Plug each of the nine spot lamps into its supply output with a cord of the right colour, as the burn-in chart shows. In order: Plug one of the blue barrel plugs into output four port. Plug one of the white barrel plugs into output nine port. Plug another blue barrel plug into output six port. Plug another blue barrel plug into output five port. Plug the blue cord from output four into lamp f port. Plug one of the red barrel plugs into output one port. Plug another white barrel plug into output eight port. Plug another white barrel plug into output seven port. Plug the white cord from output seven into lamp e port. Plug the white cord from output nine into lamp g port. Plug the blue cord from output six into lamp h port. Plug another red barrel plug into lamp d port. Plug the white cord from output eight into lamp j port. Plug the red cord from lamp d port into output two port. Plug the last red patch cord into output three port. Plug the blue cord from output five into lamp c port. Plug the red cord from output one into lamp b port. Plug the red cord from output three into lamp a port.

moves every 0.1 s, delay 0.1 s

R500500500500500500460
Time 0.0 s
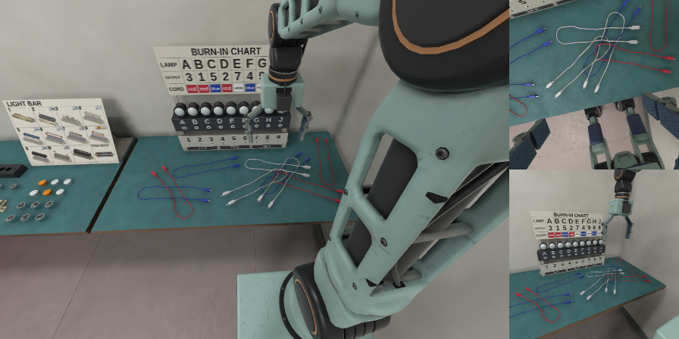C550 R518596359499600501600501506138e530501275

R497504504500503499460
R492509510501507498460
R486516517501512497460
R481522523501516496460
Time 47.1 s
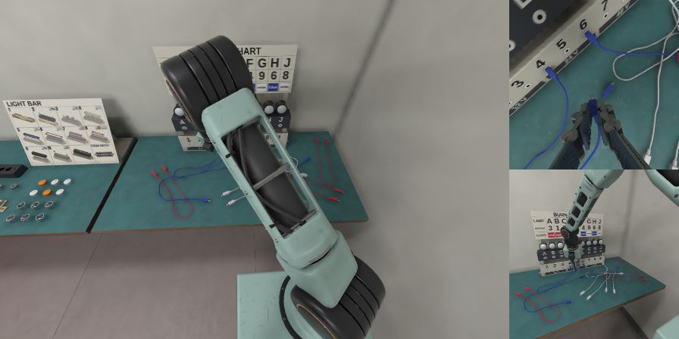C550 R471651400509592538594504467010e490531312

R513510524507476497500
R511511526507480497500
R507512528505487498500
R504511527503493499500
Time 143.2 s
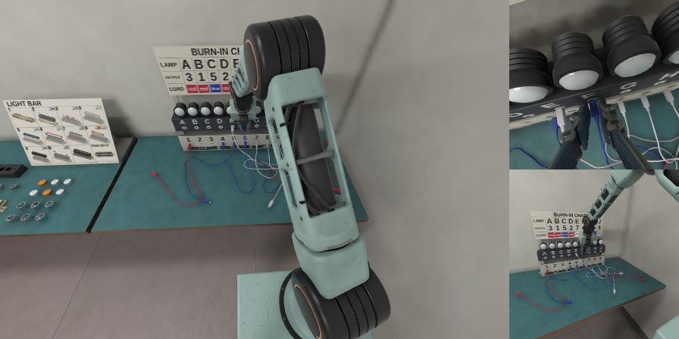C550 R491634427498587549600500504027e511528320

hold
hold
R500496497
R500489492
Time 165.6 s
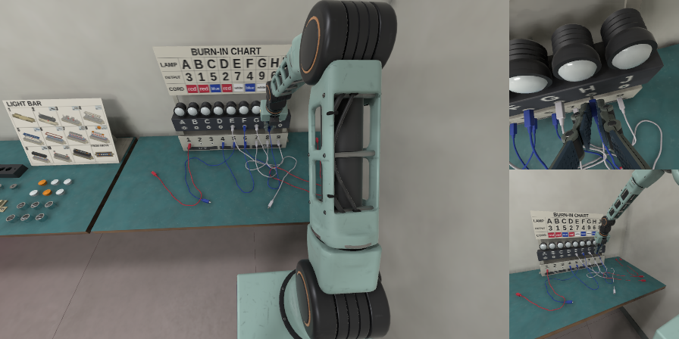C550 R519634426498587550600500505010e530524320

R500499506
R500500507
R500500508
R500500509
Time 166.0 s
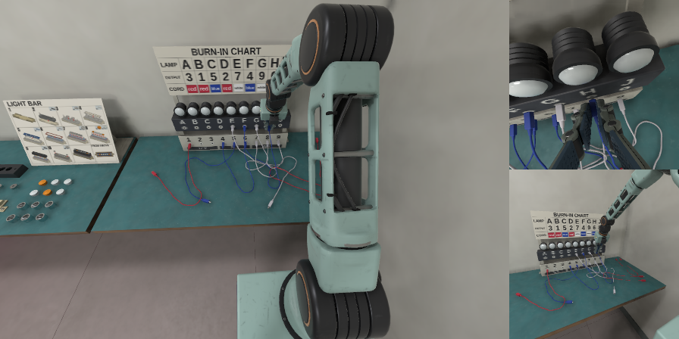C550 R519634427498587549600500505010e530524321

R500500510
R500500511
R500500510
R500500511
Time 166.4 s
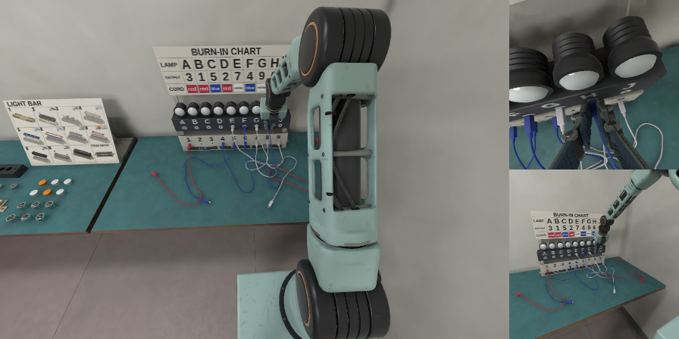C550 R519634429498587549600500505010e530525323

R500500512
R500501502501500500500
hold
hold
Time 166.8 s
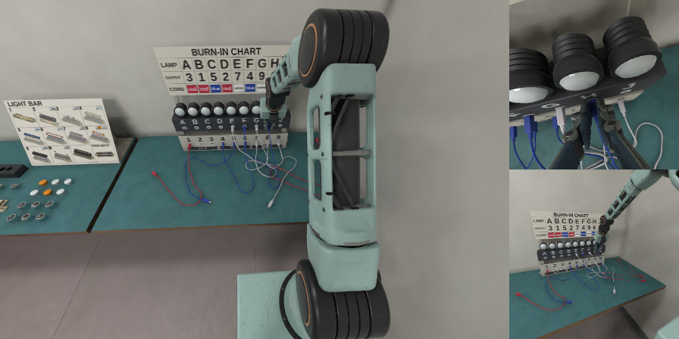C550 R519634428498587549600500505010e530525322

hold
hold
hold
R500500501502500501500
R500500499
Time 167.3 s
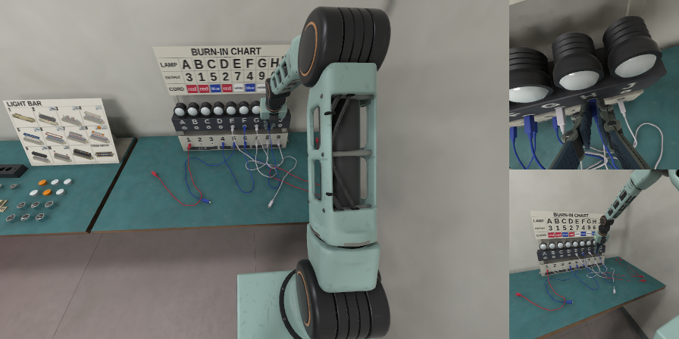C550 R519634428498587550600500505010e530525322

hold
R500499499
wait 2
R500499499500500500519
hold
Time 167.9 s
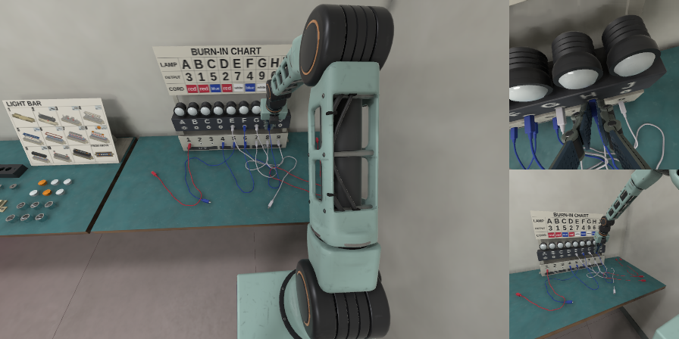C550 R519634428497586550600501504012e531524321

hold
hold
hold
hold
R500496497
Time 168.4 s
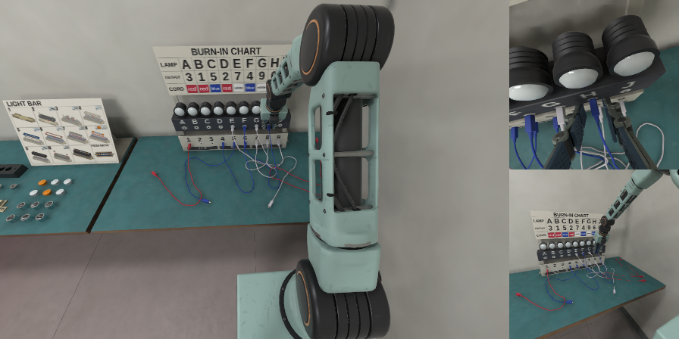C550 R519634428497586550600501505030e531524321

R501489491
R505483483498503500500
R512482474496509502500
R519489472494516504500
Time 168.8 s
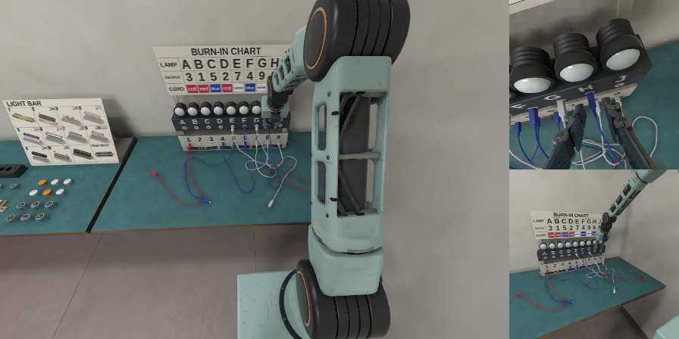C550 R522628421499588548600502499030e531519314

R528500472492522504500
R531509474491526504500
R533513475491528504500
R533513476492528503500
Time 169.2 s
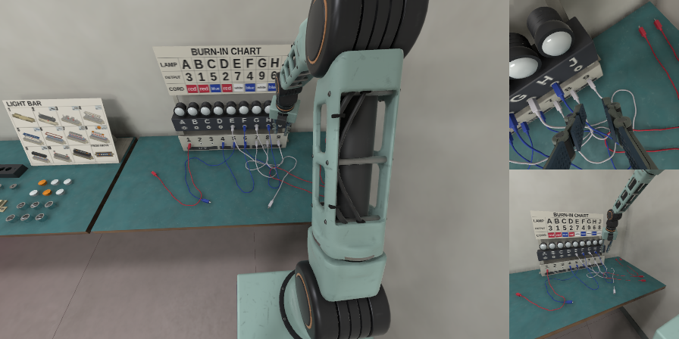C550 R534630409508593536592507462030e529516311

R534514475492529501500
R533513475493529500500
R532512476494529499500
R534513475495529498500
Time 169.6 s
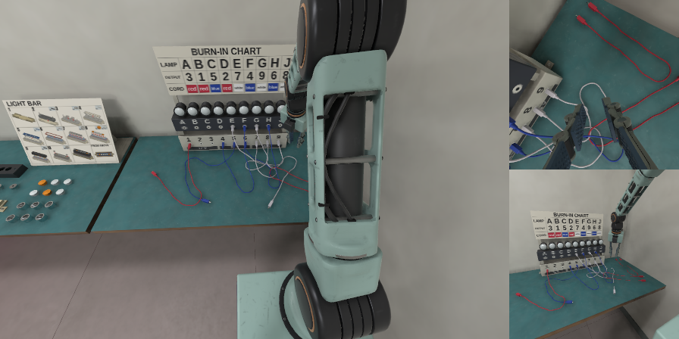C550 R547635400518596523572503430030e526518312

R533513475496529497500
R533513475497529496500
R533513476497529495500
R533512476498529494500
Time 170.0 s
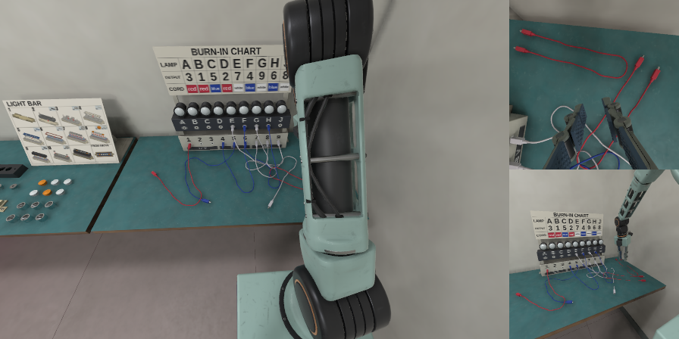C550 R563642388529596505530496405030e521522317

R533512476499529492500
R532512475500528491500
R532512476501527490500
R529513478501524491500
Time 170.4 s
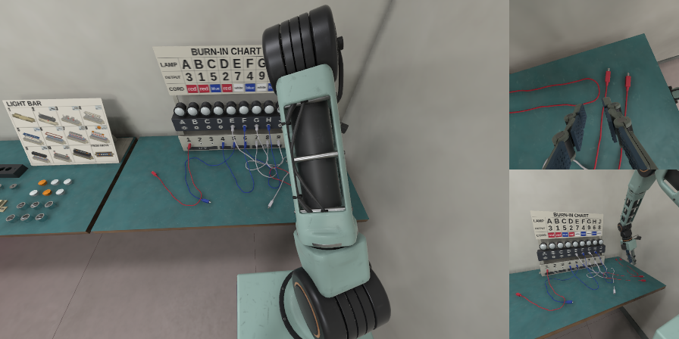C550 R575646378538592492492494400030e518527322

R525516481501521491500
R520520485501516492500e495521516
R513525490501510495500
R508525494501506497500
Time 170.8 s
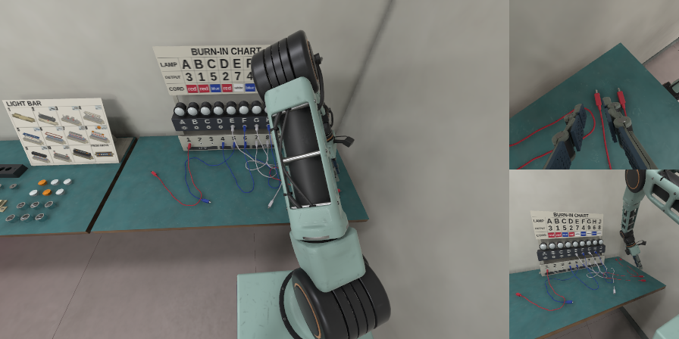C550 R585656370545587481463499407030e515537330

R503521498
R500513500
hold
hold
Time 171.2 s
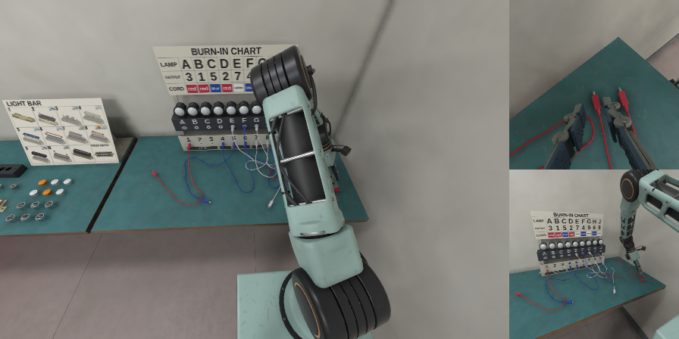C550 R586662370546587480461500408030e514542333

hold
R500501500
R501503499
R502504498
R503504498
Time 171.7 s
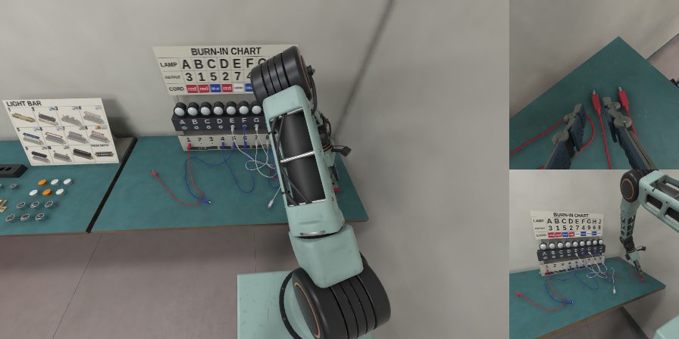C550 R586662370546587480461500408030e514542333

R503504498500499500500
R503504498
R503504497
R504504497
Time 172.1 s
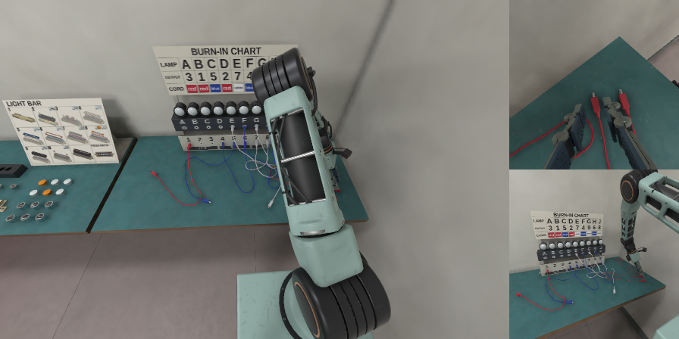C550 R588664369546587481462500408030e515543334

R503504498
R502504499
R501505499
R501505499
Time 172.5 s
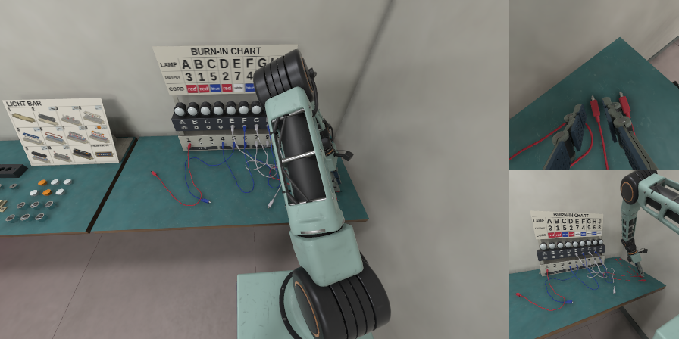C550 R589666368546587481462500408030e516544335

R501505500
R500504500
R500504500
R500505500
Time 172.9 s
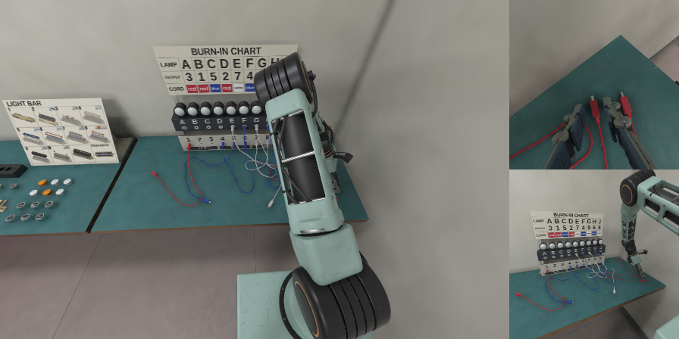C550 R589668368546587481462500408030e516545336

R500505500
R500504500
hold
hold
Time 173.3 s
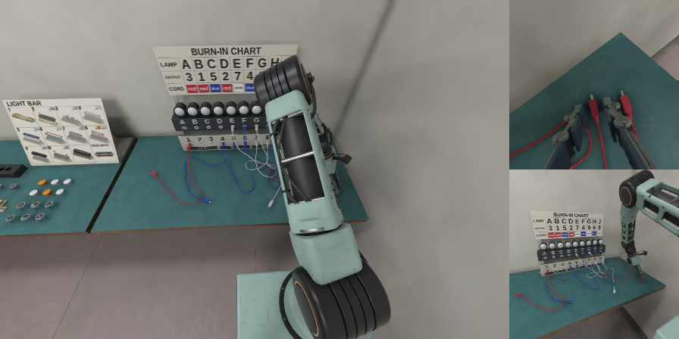C550 R589670368546587481462500408030e516547336

hold
R500500500500499500480
hold
hold
hold
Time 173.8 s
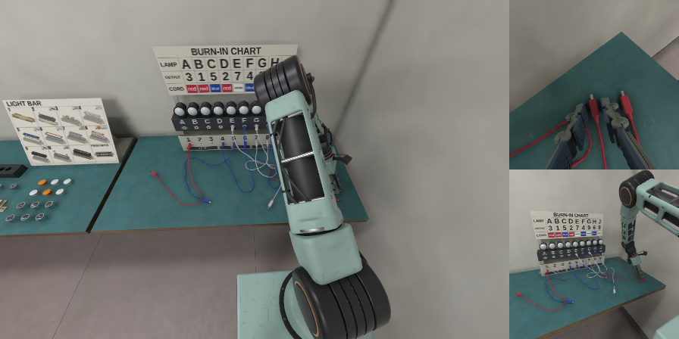C550 R589670368546587481463500407014e516546336

R500500500500500500497
hold
hold
hold
R500490500
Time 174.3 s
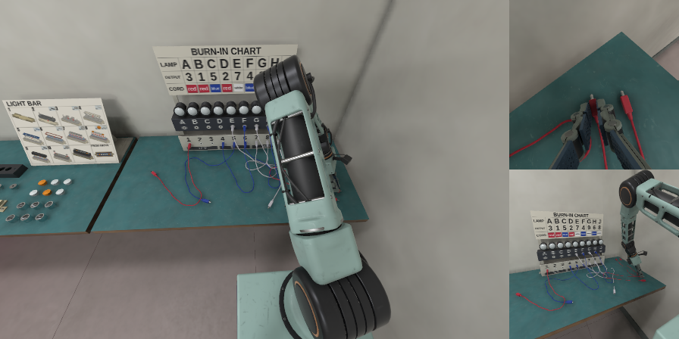C550 R589670368546587481463500407011e516546336

R499479500500500500494
R491469503499497502494
R480466506499492504494
R466466511499485506500
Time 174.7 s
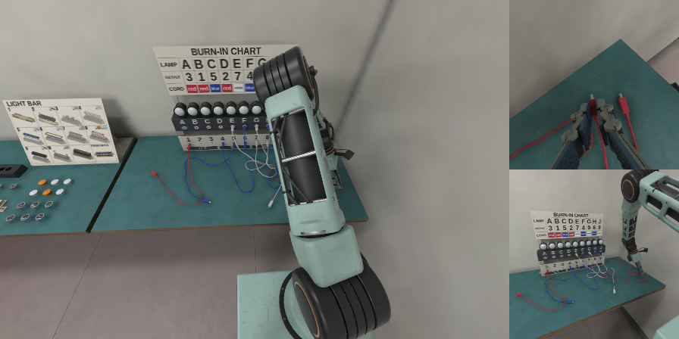C550 R587660369545588482466499406011e515537330

R455469514498480508500
R448473517497478509500
R445474519498476508500
R446475518499476508500
